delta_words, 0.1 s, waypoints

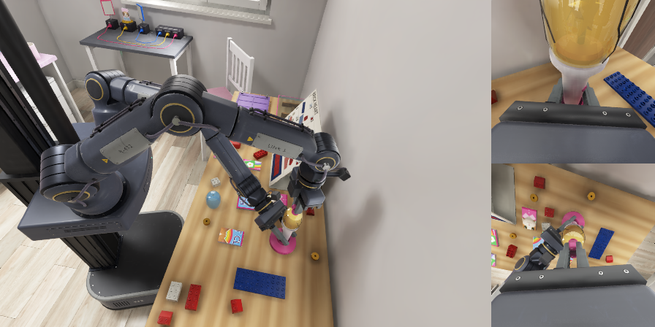R 200 572 384, 0 100 0, 20 0 -98, 11. L 211 741 373, 65 41 -64, -70 0 -72, 33. Base. Camera 794, 6 72 69, 100 -8 0

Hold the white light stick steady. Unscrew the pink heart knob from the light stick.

R right 0 ccw 17 close 10 L down 1 tipnear 1 cw 1 close 33 B500500500
